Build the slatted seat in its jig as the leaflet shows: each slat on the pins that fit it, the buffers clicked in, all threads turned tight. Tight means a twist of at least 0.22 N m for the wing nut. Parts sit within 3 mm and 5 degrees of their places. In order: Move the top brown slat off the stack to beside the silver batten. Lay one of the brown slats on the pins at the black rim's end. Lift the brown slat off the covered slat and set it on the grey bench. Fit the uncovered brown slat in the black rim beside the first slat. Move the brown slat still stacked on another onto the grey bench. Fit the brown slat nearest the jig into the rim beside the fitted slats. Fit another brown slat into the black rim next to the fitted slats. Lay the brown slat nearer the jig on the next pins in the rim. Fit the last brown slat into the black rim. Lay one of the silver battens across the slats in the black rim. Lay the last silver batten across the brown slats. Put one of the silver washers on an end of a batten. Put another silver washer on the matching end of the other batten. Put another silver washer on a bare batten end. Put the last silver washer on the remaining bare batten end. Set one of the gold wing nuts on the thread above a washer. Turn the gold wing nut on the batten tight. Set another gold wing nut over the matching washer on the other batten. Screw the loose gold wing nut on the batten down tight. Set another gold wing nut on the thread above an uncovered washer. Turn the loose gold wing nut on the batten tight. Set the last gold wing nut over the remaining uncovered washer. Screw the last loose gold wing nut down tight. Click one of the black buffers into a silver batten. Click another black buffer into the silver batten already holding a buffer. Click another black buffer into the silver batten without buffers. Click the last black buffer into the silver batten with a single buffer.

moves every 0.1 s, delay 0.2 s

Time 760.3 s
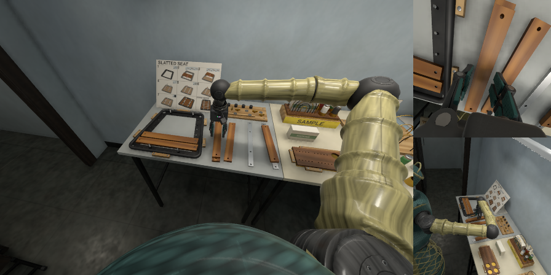C545 R515633394500600501599500490047e628561356 E482545

R500512500e500509501
R499505499
R499501499
hold
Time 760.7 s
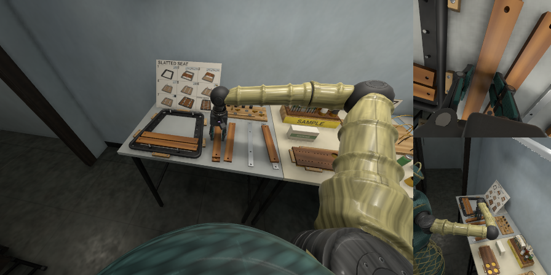C545 R515640394500600501599500490047e628564356 E482545

R500500500499500500460
R500500500499500500460
R500500500500500500460
R500500499500500500490
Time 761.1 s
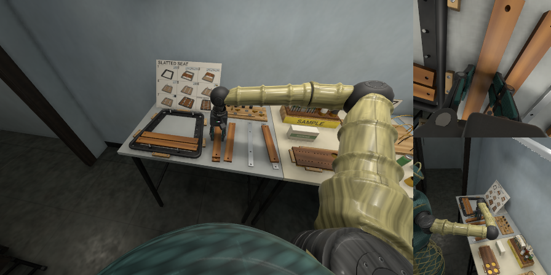C545 R515640394500600500599500490038e628564356 E482545

R500500499500500500490
R499500500500500500490
hold
hold
hold
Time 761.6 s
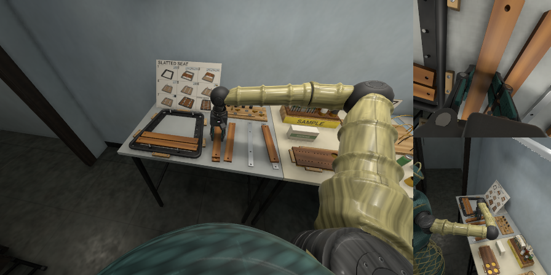C545 R515640394500600500599500490038e628564356 E482545

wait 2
R500495499
R500488499
R503477500
R509470499
R530476497500503500500
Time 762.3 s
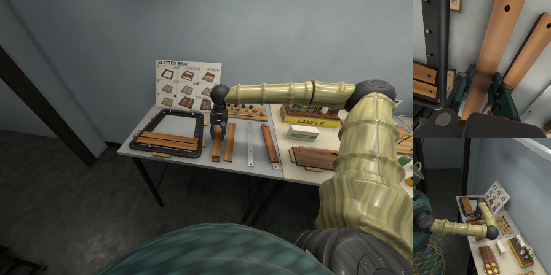C545 R515637394500600500599500490038e628563356 E482545

R551488495500505500500
R558500494500505500500
R552508495500504499500
R537512496500502499500e527514473
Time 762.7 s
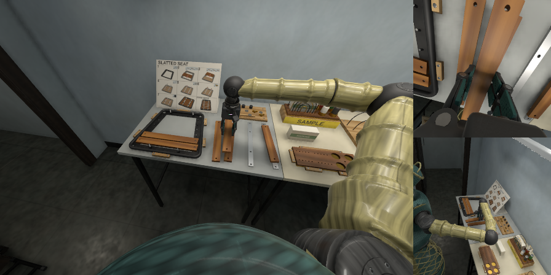C545 R528629393500600500599500486038e639561347 E482545

R524511497
R513507499
hold
R500500499
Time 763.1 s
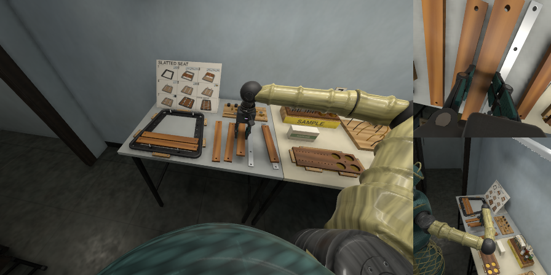C545 R546634391500600500598500482038e652566334 E482545

R499499499
R499499499500501500500
R498499500
R498506500500500500500
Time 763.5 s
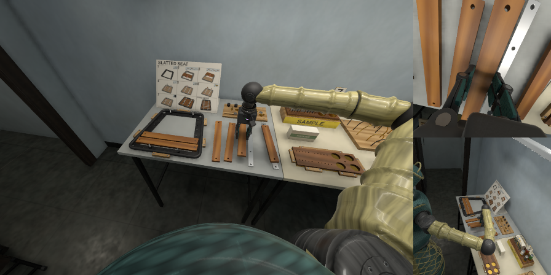C545 R547634391500600500598500482038e652567333 E482545

R499516500
R500521500
R500516500
R500510499
